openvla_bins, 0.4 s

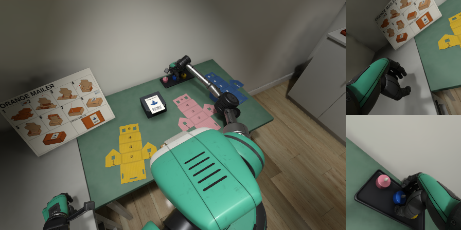R 15 -262 1236, 8 52 85, -46 -74 49, 53, tips 15 13 124, 21 82 126, 4 81 125, -12 82 122, -27 83 109. L -381 345 693, -7 51 86, 65 68 -35, 30, tips 15 -25 124, 21 -69 125, 4 -69 125, -12 -70 122, -28 -72 109. Base. Camera 861, -2 -60 -80

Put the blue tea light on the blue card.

128 134 130 128 128 128 139 128 128 128 128 128 128 128 128 128 128 128 128 128 128 128 128 128 128 128 128 128 79 128 128 128 128 128 128 128 128 128 128 128 128 128 128 128 128 128 128
